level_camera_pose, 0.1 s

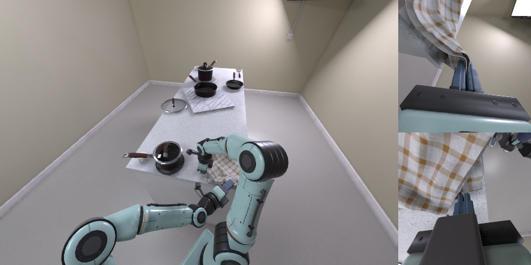R 23 686 393, -3 100 2, -27 1 -96, 2. L 148 611 284, 72 26 65, 25 -96 11, 7. Camera 1623, 0 69 72, 100 0 0
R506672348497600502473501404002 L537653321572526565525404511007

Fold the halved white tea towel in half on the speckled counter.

R506670348496600502473501404000 L537653321572526565525404511006
